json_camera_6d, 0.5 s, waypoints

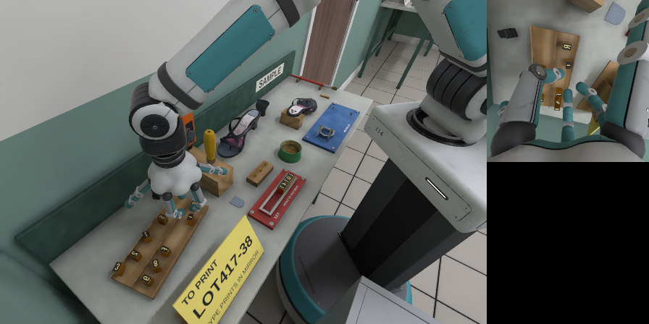R -135 92 565, 0 68 73, 42 67 -62, 29, tips 0 -23 147, 113 -37 129, 13 18 147, -13 18 147, -112 -36 129. Base. Camera 1379, 4 -71 -71
{"arm": {"position": [-0.135, 0.092, 0.565], "rotation": [0.907, -0.311, 0.283, 0.421, 0.665, -0.617], "gripper": 0.029, "thumb": [0.000, -0.023, 0.147], "index": [0.113, -0.037, 0.129], "middle": [0.013, 0.018, 0.147], "ring": [-0.013, 0.018, 0.147], "little": [-0.112, -0.036, 0.129]}, "base": [0.000, 0.000, 0.000]}

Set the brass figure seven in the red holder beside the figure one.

{"arm": {"position": [-0.224, 0.145, 0.566], "rotation": [0.927, -0.247, 0.284, 0.375, 0.665, -0.646], "gripper": 0.029, "thumb": [0.000, -0.023, 0.147], "index": [0.114, -0.037, 0.128], "middle": [0.014, 0.019, 0.147], "ring": [-0.013, 0.018, 0.147], "little": [-0.112, -0.037, 0.129]}, "base": [0.000, 0.000, 0.000]}
